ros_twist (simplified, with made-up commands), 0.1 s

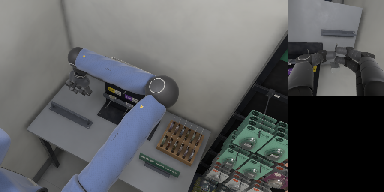R 682 125 304, 4 20 -98, -1 98 20, 0, tips 0 -11 159, 15 8 160, -15 8 160. Base. Camera 31 -493 1533, 53 20 -82, 45 -89 8

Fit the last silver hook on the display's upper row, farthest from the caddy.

twist: {linear: {x: 0.068, y: -0.163, z: 0.155}, angular: {x: -0.05, y: 0.01, z: 0.00}}
gripper: {position: 0.000}
thumb: {thumb_x: 0.000, thumb_y: 0.000, thumb_z: 0.000}
index: {index_x: 0.000, index_y: 0.000, index_z: 0.000}
middle: {middle_x: 0.000, middle_y: 0.000, middle_z: 0.000}
cmd_vel: {linear: {x: 0.000, y: 0.000}, angular: {z: 0.00}}
